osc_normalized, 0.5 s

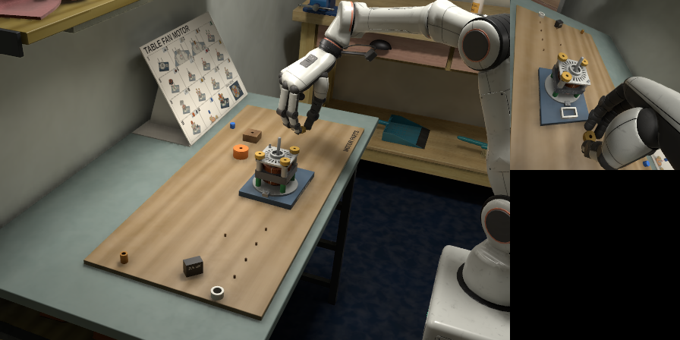R 596 -210 120, 0 0 -100, 63 77 0, 14, tips 22 48 177, 33 85 178, 9 82 178, -15 61 80, -31 59 72. Base. Camera 213 1103 766, 31 -81 -50, -92 -38 4

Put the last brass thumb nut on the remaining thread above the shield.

[0.181, 0.675, 0.141, 0.001, 0.003, -0.031, 1.00, 0.000, 0.000, 0.000, 0.000, 0.000, 0.000, 0.000, 0.000, 0.000, 0.000, 0.000, 0.000, 0.000, 0.000, 0.000, 0.000, 0.000, 0.000]
